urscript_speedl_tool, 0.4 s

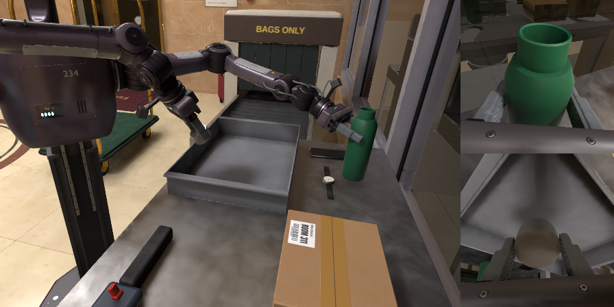R -80 315 779, 45 85 28, -55 2 84, 52. L 385 324 801, 69 31 -66, -69 0 -72, 64. Camera 495, 1 44 90, 100 -2 0

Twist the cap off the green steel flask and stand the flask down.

speedl(in_tool([-0.022, 0.015, 0.058, 0.03, -0.11, 0.12]), a=5) # right
rq_move(157) # right
speedl(in_tool([-0.067, -0.018, 0.028, 0.02, 0.01, 0.01]), a=5) # left
rq_move(128) # left
